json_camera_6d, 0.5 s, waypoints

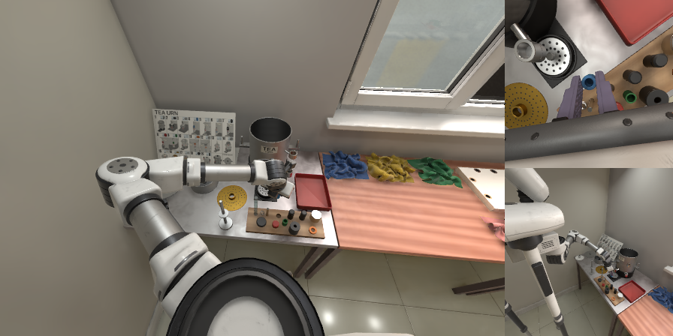R 105 98 734, 19 37 91, 87 37 -33, 19. Base. Camera 742, 0 -67 -74
{"arm": {"position": [0.105, 0.098, 0.734], "rotation": [0.460, -0.851, 0.253, 0.868, 0.371, -0.329], "gripper": 0.019}, "base": [0.000, 0.000, 0.000]}

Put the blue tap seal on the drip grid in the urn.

{"arm": {"position": [0.073, 0.013, 0.757], "rotation": [0.141, -0.941, 0.307, 0.988, 0.114, -0.106], "gripper": 0.013}, "base": [0.000, 0.000, 0.000]}
